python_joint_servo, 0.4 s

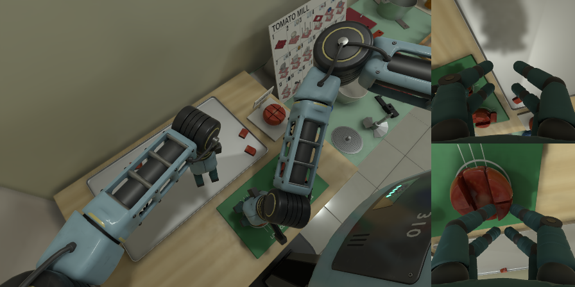R joints 82 -6 -121 113 -123 72 -131, 254 63 911, 23 4 -97, 15 99 7, 16, tips 19 -16 131, 19 16 132, -19 9 130, -19 -12 130. L joints 81 39 -98 112 -101 80 52, 406 104 995, -1 -1 -100, 93 -37 0, 26, tips 18 21 131, 19 -21 131, -19 -20 131, -19 21 131. Torso joints 822. Base. Camera 247 207 1554, 31 -29 -90, -64 -76 2
right.servo_j([1.439, -0.100, -2.117, 1.969, -2.150, 1.256, -2.293])
right.gripper.move(0.016)
right.move_thumb(0.019, -0.016, 0.131)
right.move_index(0.019, 0.016, 0.132)
right.move_middle(-0.019, 0.009, 0.130)
right.move_ring(-0.019, -0.012, 0.130)
left.servo_j([1.421, 0.680, -1.706, 1.954, -1.757, 1.393, 0.916])
left.gripper.move(0.026)
left.move_thumb(0.018, 0.021, 0.131)
left.move_index(0.019, -0.021, 0.131)
left.move_middle(-0.019, -0.020, 0.131)
left.move_ring(-0.019, 0.021, 0.131)
torso.move(0.822)
base.move(0.000, 0.000, 0.000)

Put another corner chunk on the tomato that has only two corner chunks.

right.servo_j([1.462, -0.091, -2.091, 1.996, -2.126, 1.274, -2.294])
right.gripper.move(0.032)
right.move_thumb(0.019, -0.024, 0.131)
right.move_index(0.019, 0.024, 0.131)
right.move_middle(-0.019, 0.022, 0.131)
right.move_ring(-0.019, -0.022, 0.131)
left.servo_j([1.405, 0.778, -1.682, 1.908, -1.675, 1.354, 0.661])
left.move_ring(-0.019, 0.020, 0.131)
